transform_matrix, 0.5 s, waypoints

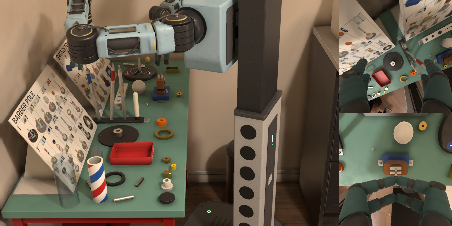R 362 -181 134, 0 0 -100, 42 -91 0, 0, tips 19 -6 109, 19 8 109, -19 6 108, -19 -6 108. L 472 161 282, 0 0 -100, -10 -100 0, 112, tips 19 66 131, 19 -66 131, -19 -66 131, -19 66 131. Base. Camera -556 1457 906, 43 -77 -47, -89 -46 -5
right matrix: 0.908 0.420 -0.003 0.362 0.420 -0.908 -0.003 -0.181 -0.004 0.001 -1.000 0.134; gripper: 0.000; thumb: 0.019 -0.006 0.109; index: 0.019 0.008 0.109; middle: -0.019 0.006 0.108; ring: -0.019 -0.006 0.108
left matrix: 0.995 -0.097 -0.001 0.472 -0.097 -0.995 0.000 0.161 -0.001 0.000 -1.000 0.282; gripper: 0.112; thumb: 0.019 0.066 0.131; index: 0.019 -0.066 0.131; middle: -0.019 -0.066 0.131; ring: -0.019 0.066 0.131
base: 0.000 0.000 0.000

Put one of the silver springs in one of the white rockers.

right matrix: 0.907 0.420 -0.004 0.362 0.420 -0.907 -0.001 -0.181 -0.004 -0.001 -1.000 0.109; thumb: 0.019 -0.003 0.107; index: 0.019 0.002 0.105; middle: -0.019 0.003 0.106; ring: -0.019 -0.002 0.106
left matrix: 0.995 -0.097 -0.001 0.472 -0.097 -0.995 -0.001 0.161 -0.001 0.001 -1.000 0.282
